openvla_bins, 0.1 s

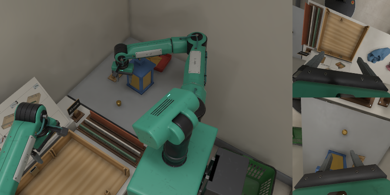R -124 -97 1520, 0 60 80, -99 -13 10, 59. L -352 179 997, 0 61 79, -41 72 -56, 110. Base. Camera 1316, 1 -61 -79

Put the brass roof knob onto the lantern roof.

121 144 136 128 122 121 137 128 128 128 128 128 128 255 128 128 128
